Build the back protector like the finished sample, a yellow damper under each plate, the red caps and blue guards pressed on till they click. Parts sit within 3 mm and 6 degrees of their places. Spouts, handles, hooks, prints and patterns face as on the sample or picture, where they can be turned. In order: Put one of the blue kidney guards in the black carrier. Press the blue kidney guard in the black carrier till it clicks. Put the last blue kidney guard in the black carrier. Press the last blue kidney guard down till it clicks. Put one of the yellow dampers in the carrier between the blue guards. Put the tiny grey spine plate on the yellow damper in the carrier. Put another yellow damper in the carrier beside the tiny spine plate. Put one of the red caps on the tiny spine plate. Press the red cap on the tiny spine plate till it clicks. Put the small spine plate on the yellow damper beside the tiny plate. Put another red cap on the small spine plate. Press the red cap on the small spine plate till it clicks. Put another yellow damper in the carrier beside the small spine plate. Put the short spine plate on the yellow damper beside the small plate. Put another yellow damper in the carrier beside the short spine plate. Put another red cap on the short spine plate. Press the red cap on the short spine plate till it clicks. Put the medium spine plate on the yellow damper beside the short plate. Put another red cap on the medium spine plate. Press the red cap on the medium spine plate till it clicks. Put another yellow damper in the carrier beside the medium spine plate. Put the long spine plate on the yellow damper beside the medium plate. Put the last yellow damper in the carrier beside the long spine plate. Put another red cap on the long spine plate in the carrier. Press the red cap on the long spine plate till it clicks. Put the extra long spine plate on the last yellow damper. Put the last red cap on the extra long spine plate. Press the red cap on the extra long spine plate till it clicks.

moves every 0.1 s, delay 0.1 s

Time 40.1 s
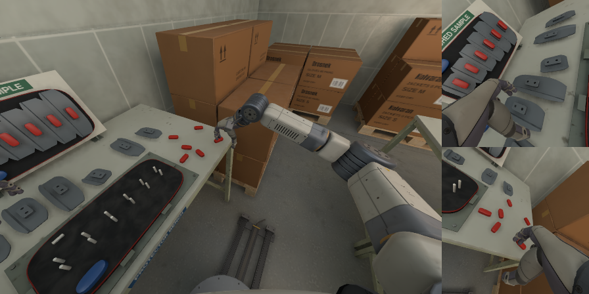C544 R505608371500600500427500568072t515503624i524590625m506590625r490540566l479539560e592576313 L340608298500600500538500408084t515503624i524404625m506403625r490460566l479461560e374598207 E496544

B466520490
B476515492
B490506496
hold
hold
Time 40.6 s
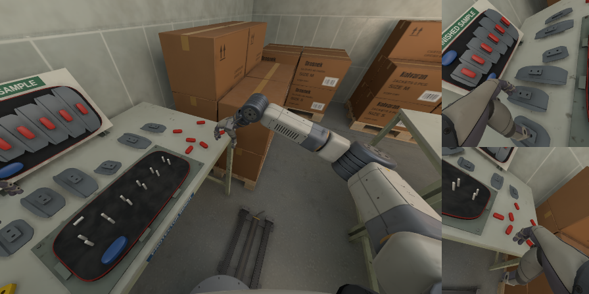C543 R505607372500600501427500568072t515503624i524590625m506590625r490540566l479539560e593576315 L340608299500600500538500408084t515503624i524404625m506403625r490460566l479461560e376598210 E496544

hold
hold
hold
hold
hold
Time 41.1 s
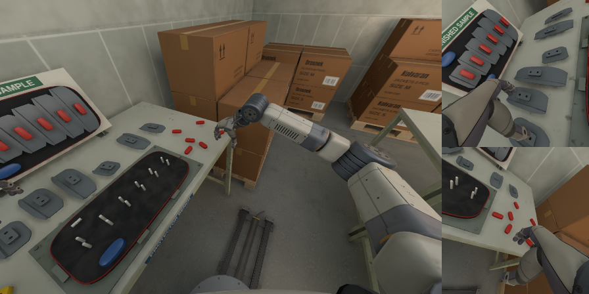C544 R505607371500600500427500568072t515503624i524590625m506590625r490540566l479539560e593576314 L340608298500600500538500408084t515503624i524404625m506403625r490460566l479461560e375598209 E496544

B504498500
B515492500
B528484500
B539477500
B546473500
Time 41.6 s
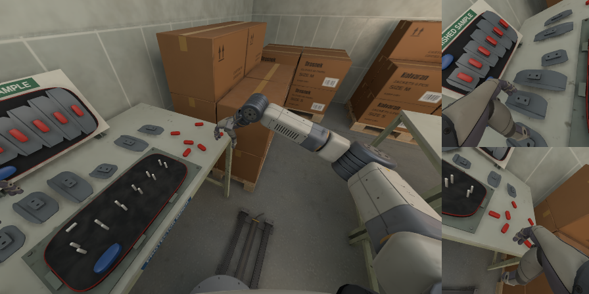C543 R505607372500600501427500568072t515503624i524590625m506590625r490540566l479539560e593576315 L340608299500600501538500408084t515503624i524404625m506403625r490460566l479461560e376598210 E496544

B547473501
B542476501
B532482500
B518489500
hold
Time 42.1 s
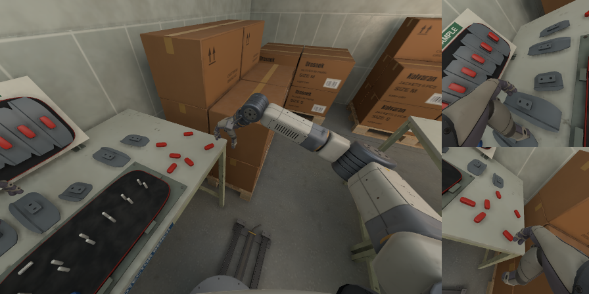C544 R505608371500600500427500568072t515503624i524590625m506590625r490540566l479539560e592576313 L340608298500600500538500408084t515503624i524404625m506403625r490460566l479461560e374597207 E496544

hold
hold
hold
hold
hold
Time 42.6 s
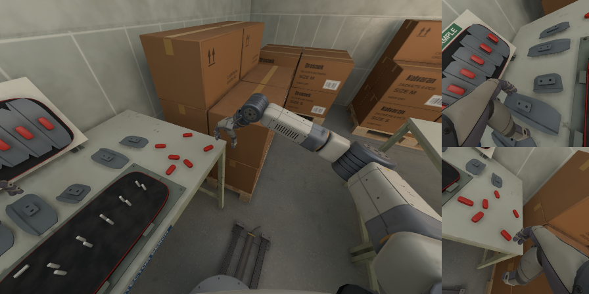C544 R505607371500600500427500568072t515503624i524590625m506590625r490540566l479539560e593576314 L340608298500600500538500408084t515503624i524404625m506403625r490460566l479461560e375598209 E496544

hold
hold
hold
hold
hold
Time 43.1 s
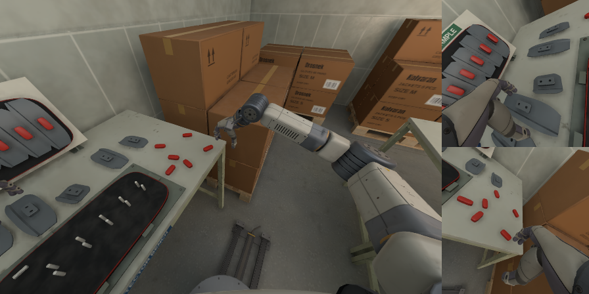C544 R505607371500600500427500568072t515503624i524590625m506590625r490540566l479539560e593576314 L340608298500600500538500408084t515503624i524404625m506403625r490460566l479461560e375598208 E496544

B495503504
B485509512
B473516522
B462523530
B455529537
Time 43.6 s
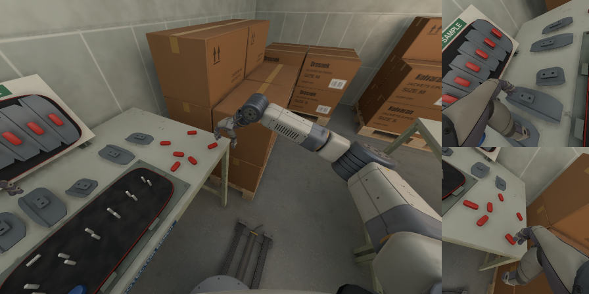C544 R505608371500600499427500568072t515503624i524590625m506590625r490540566l479539560e592576313 L340608298500600499538500408084t515503624i524404625m506403625r490460566l479461560e374597207 E496544

B451533541
B451534542
B454534540
B460532536
B468528529
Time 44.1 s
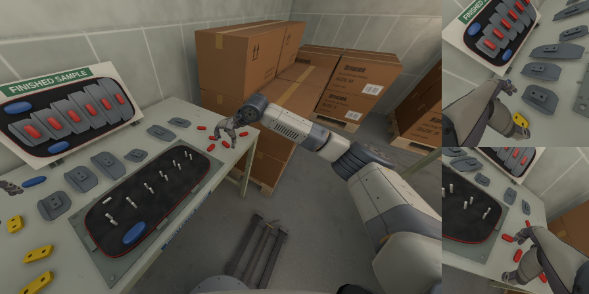C544 R505607371500600500427500568072t515503624i524590625m506590625r490540566l479539560e593576314 L340608298500600500538500408084t515503624i524404625m506403625r490460566l479461560e375598208 E496544

B478521521
B489511511
hold
hold
hold
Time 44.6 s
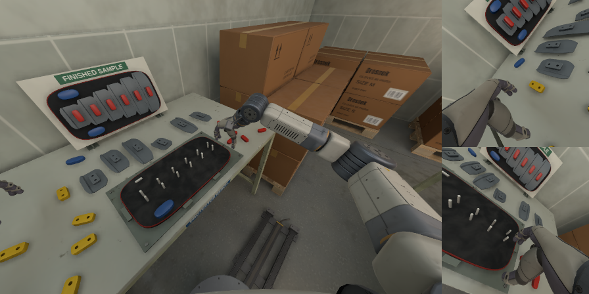C544 R505607372500600500427500568072t515503624i524590625m506590625r490540566l479539560e593576314 L340608298500600500538500408084t515503624i524404625m506403625r490460566l479461560e376598209 E496544

hold
hold
hold
hold
hold
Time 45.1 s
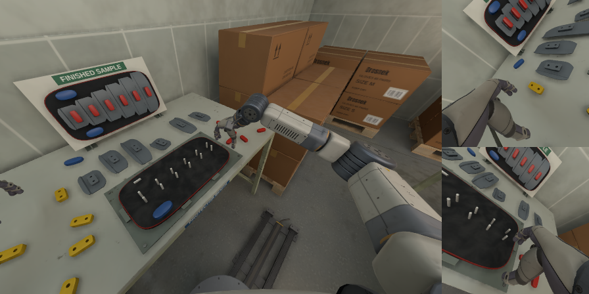C544 R505607371500600500427500568072t515503624i524590625m506590625r490540566l479539560e593576314 L340608298500600500538500408084t515503624i524404625m506403625r490460566l479461560e375598208 E496544

hold
hold
L497501511t500488500i500513500m500512500
L495502525500499500500
L492503540500498500500t500489500i500512500m500512500
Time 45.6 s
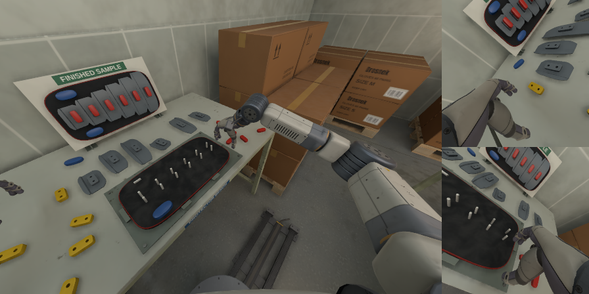C544 R505607371500600500427500568072t515503624i524590625m506590625r490540566l479539560e592576314 L340608300500600500538500408078t515500625i524407625m506406625r490460566l479461560e374597209 E496544

L491504548500498500500t500491500m500505500
L490504553500498500500t500496500i500505500m500505500
L490503552501498500500t500497500m500504500e478452532
L492502541501498500500t500500499i500501500m500501500e483453524
L494502528t500494500i499503500m500503500r500500499l500500499
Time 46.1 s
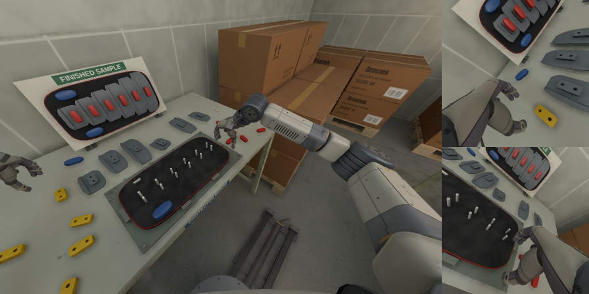C544 R505608371500600500427500568072t515503624i524590625m506590625r490540566l479539560e593576314 L335610324501600499541499409051t515487625i524421625m506420625r490460566l479461560e364580225 E496544

L494502522501498500500t500498500i500502500m500502500r499500500e496484519
L493502521t500493500i500504500m500505499r500500499e501504523
L494502525501499500500t500501500i500499500m501500500r500500501l500500501e507524530
L494503533501499501500m500499500e514536544
L493504541500498501500e519531554
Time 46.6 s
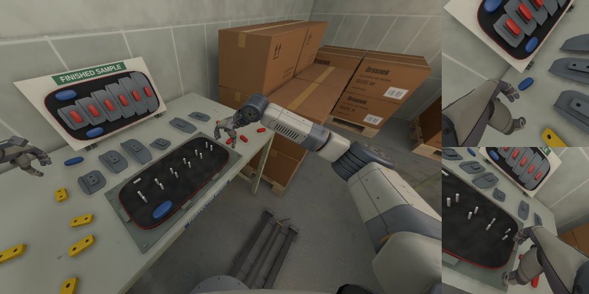C544 R505607371500600500427500568072t515503624i524590625m506590625r490540566l479539560e592576314 L331611338501600500544500410042t515482624i524424625m506424625r490460565l478461559e362575237 E496544

L492508546500498500500m500499500e521518559
L491512548500498500500
L493517539500498501500
L495519526
L496515512
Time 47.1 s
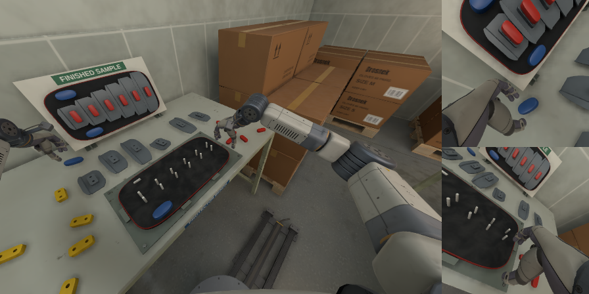C544 R505608371500600500427500568072t515503624i524590625m506590625r490540566l479539560e592576314 L327617360501600499546499411047t515484624i523422625m506422625r490460566l478461560e373584266 E496544

L498507503
hold
hold
hold
hold
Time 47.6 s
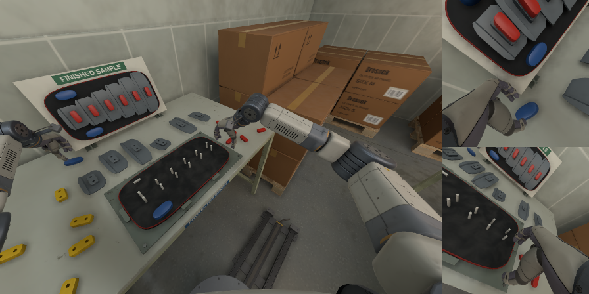C544 R505607371500600500427500568072t515503624i524590625m506590625r490540566l479539560e592576314 L326620363500600500547500412047t515484624i523422625m506422625r490460566l478461560e375584270 E496544

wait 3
L499513499
L498525499500501500500
L499528499
L500521500t500494500i500505500m500506500
L501514501t500488500i501511500m500512500
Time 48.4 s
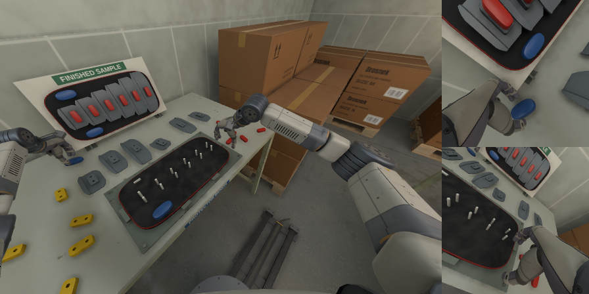C544 R505607371500600500427500568072t515503624i524590625m506590625r490540566l479539560e593576314 L326628363500600500546500411046t515484624i523423625m506422625r490460566l478461560e376586270 E496544

L501508502t500488500i501511500m500512500
L500504501i500510500m500511500
Lt501495498i499500499m500499499l501500499
Lt502489497i499502498m500501498r500500497l501500497
Lt502484496i499504498m499503497
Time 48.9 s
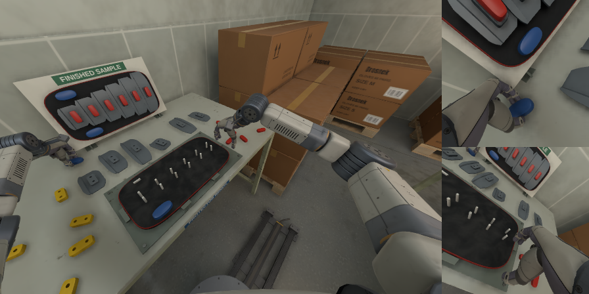C544 R505607371500600500427500568072t515503624i524590625m506590625r490540566l479539560e592576314 L325631363500600500546500411032t514479625i524432626m507432626r490460566l479461560e376588270 E496544

L500500501t502486497r500500497l501500497
L500495501t502486497i499507498m500506498r500500497l501500497
L501482501500499500500r500500497
L504468499500498500500r500500497l500500498
L517462494500496500500i499507499r500500497l500500498
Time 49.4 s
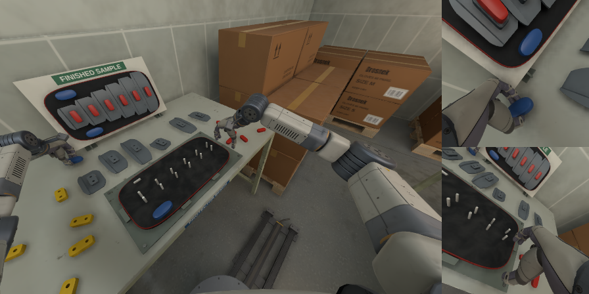C544 R505608371500600500427500568072t515503624i524590625m506590625r490540566l479539560e593576314 L326628363500600500546500411031t515477624i523431625m507430625r490460561l479461555e376587269 E496544

L532465488500495500500t501490498i500505499m499504499l500500498
L544478484500495500500r500499498l500499498
L551488483500494500500t501488498i499506499m500505499
L554497483499494499500t501487498i499507499m500506499r499499499l500499499
L554499482499494499500t501486497r499499499l500499499
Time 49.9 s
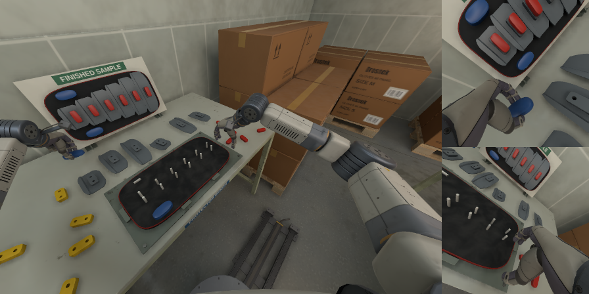C544 R505607371500600500427500568072t515503624i524590625m506590625r490540566l479539560e593576314 L344614357499600501554501416031t515477624i524431625m506430625r491459558l479460552e371589258 E496544

L554501482499494499500i499508498m500506498e499506486
L555501482500494499500r500499499l500499499
L555501482500494499500r500498499
L554501482499494499500
L555501482499494499500
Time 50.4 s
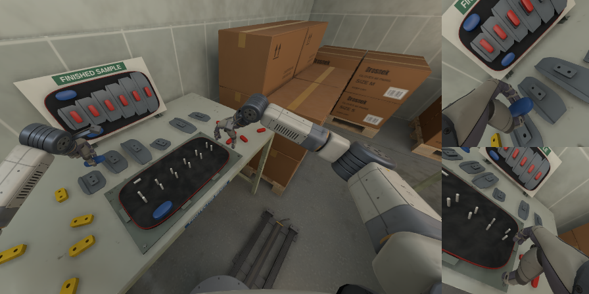C544 R505608371500600500427500568072t515503624i524590625m506590625r490540566l479539560e593576314 L372614348499600501563501422031t515477624i523431625m507431625r490458556l478458551e371593251 E496544

L555500482499494500500
L554500482499494500500
L553502483499494499500
L551508484499494499500
L546514486500494499500
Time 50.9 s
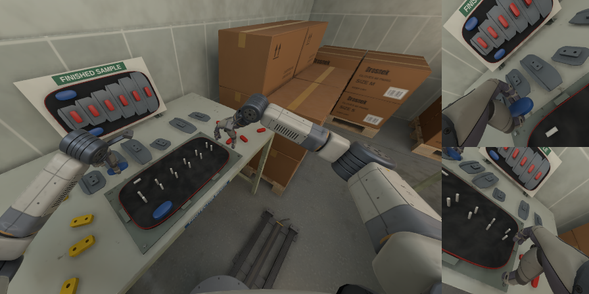C544 R505608371500600500427500568072t515503624i524590625m506590625r490540566l479539560e592576314 L401614338500600500572501430031t515477624i523431625m507431625r490457556l478458551e378601257 E496544

L529521491500495500500e514514505
L513525495499497500500t501488498i499506499m500505499
R499500500 L503516499t501490498m500504499
L500506500i500505499
hold
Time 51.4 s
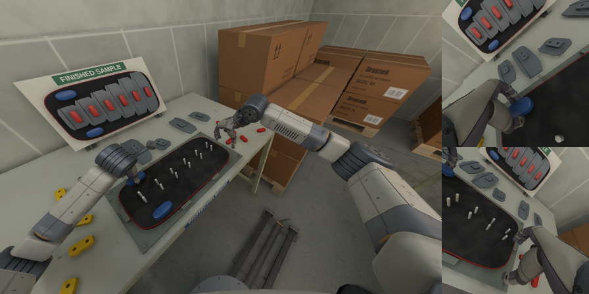C544 R505608371500600500427500568072t515503624i524590625m506590625r490540566l479539560e593576314 L414623334500600500576500436031t515477624i523431625m507430625r490457556l478458551e385608259 E496544

L500500500
hold
hold
L499500499500497500500
L498501499500495500500
L498502500
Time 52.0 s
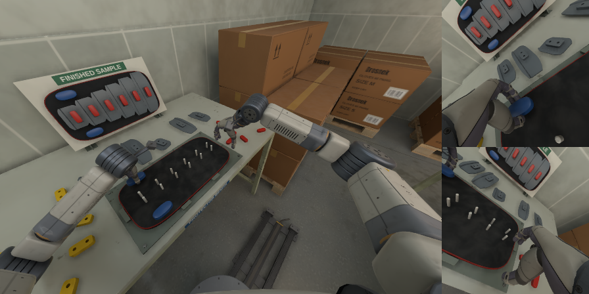C544 R505608371500600500427500568072t515503624i524590625m506590625r490540566l479539560e592576314 L414624334500600500577500437031t515477624i524431625m507430625r490457556l478458551e385608259 E496544

L499503500
L500504500
L501505500
L501505500
L500505500
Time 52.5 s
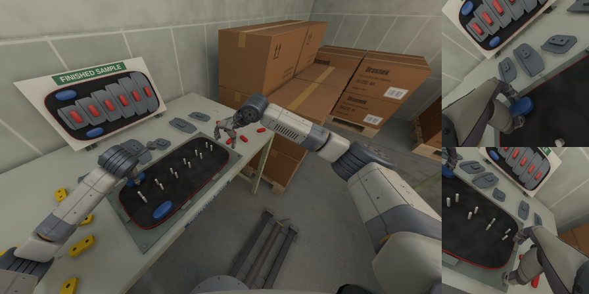C544 R505608371500600500427500568072t515503624i524590625m506590625r490540566l479539560e592576314 L414625334500600500579500439031t515477624i524431625m507430625r490457556l478458551e385609259 E496544

hold
hold
hold
L500500500t501495499i499503499m500502499
L500499500t500499500i500500501m500501500
L500496500t500502500i500498500m500498500
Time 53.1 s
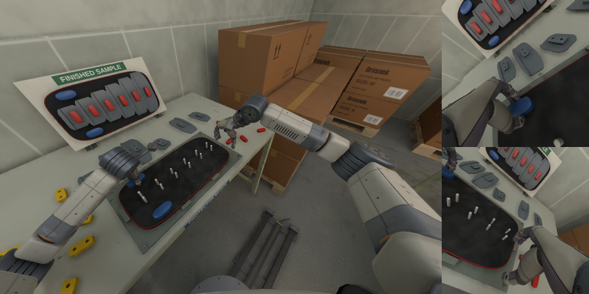C544 R505608371500600500427500568072t515503624i524590625m506590625r490540566l479539560e592576314 L414627334500600500579500439032t515478624i524431625m507430625r490457556l478458551e385609258 E496544

L500493500t500504500i500496500m500496500
L502489499t500505500i500493500m500494500r500501502l500501501e494491506
L504488498i500495500r500503503l501502505e489484508
L508490495t500502500r500501505l500501504e485476510
L512494493r500501503l501502504e484473510
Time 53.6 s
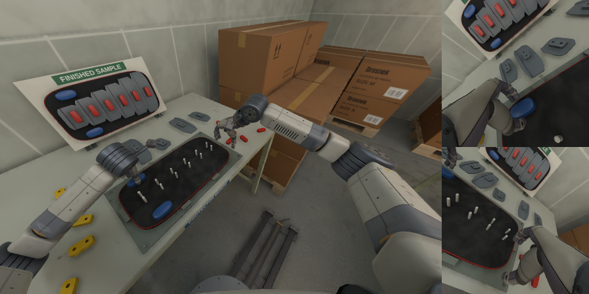C544 R505608371500600500427500568072t515503624i524590625m506590625r490540566l479539560e592576314 L415622333500600500579500439044t515483624i524424626m507424625r490459559l478460554e383606261 E496544

L512499492r500500502l501501504e488478507
L511504492r500500502l501500504e493487504
L507508495r500500502e497496500
L503510499r500500502e499501498
L500512500r500500502l500500501
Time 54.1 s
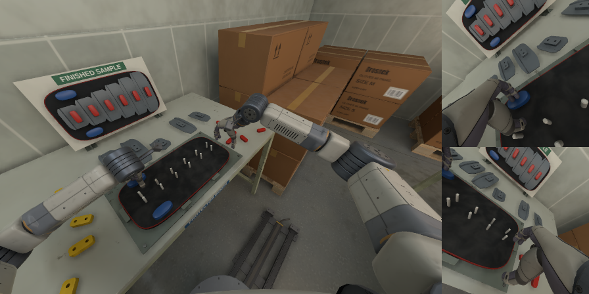C544 R505608371500600500427500568072t515503624i524590625m506590625r490540566l479539560e592576314 L420623330500600500579501439044t515483624i524424625m507424625r490459563l479461559e378597264 E496544

L500517500r500500502
L500522500m500499501r500500502
L501525499
L501525499i500498501m500498502r500501501
L501525499i500497501m500497502
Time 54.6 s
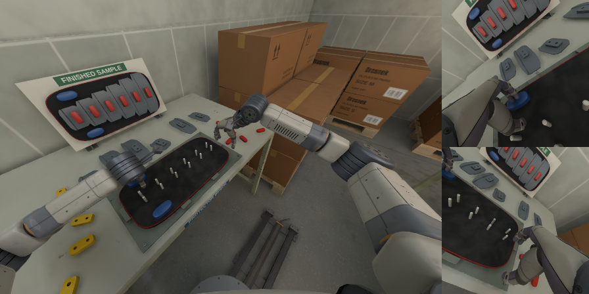C543 R505607372500600500427499568072t515503624i524590625m506590625r490540566l479539560e592576315 L419624332497600505580505440043t515483624i523425624m506425624r490459566l479461560e377598264 E496544

Li500497502m500497503
Lt500499500i501496502
L501522499m500496504
L501513499i501496502
L500501499t500499500i501497502m500497503
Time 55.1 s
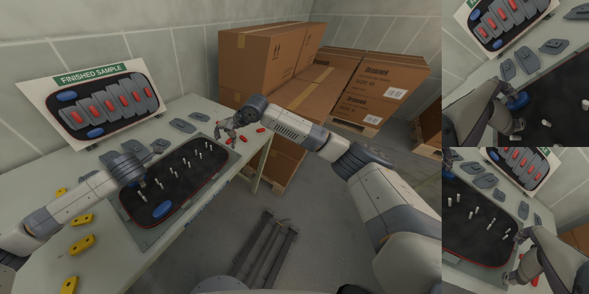C543 R505607372500600500427499568072t515503624i524590625m506590625r490540566l479539560e592576315 L419624332497600505579506440043t515483624i523425625m506425624r490460566l479461560e377598264 E496544

L500484501t500494499i500501500m500501500r500500499l500500499e493479511
L500467501t500499500i500501500m500501500r500499500l501500500e484454518
L500460499e483448516
L500467498r500500501e489459510
L500482500e494477505
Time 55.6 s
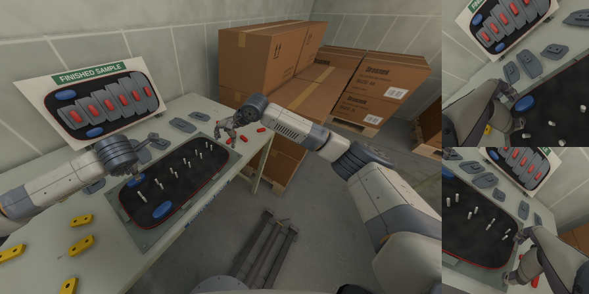C544 R505607371500600500427500568072t515503624i524590625m506590625r490540566l479539560e592576314 L420611330499600501579501439041t515481624i524424626m506424625r490459566l479461560e373583269 E496544

hold
L499500501
hold
L501500499
B502498505
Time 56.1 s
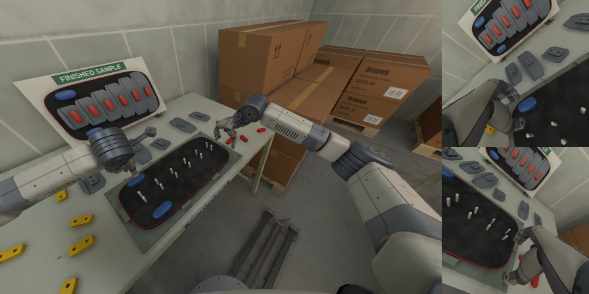C544 R505607371500600500427500568072t515503624i524590625m506590625r490540566l479539560e592576314 L420608330500600500579500439042t515481624i524424626m506424625r490460566l479461560e372577270 E496544

B506494514
B510489526
R501501501 B515485537
B519480546
B521475555
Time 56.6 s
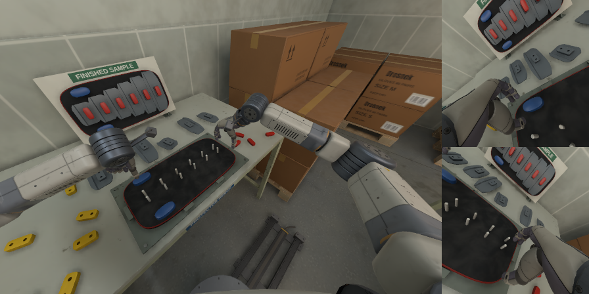C544 R505607371500600500427500568072t515503624i524590625m506590625r490540566l479539560e593576311 L420608330500600500579500439042t515481624i524424626m506424625r490460566l479461560e372577272 E496544

B523471563
B525467569
B525464573
B523460576
B521458577
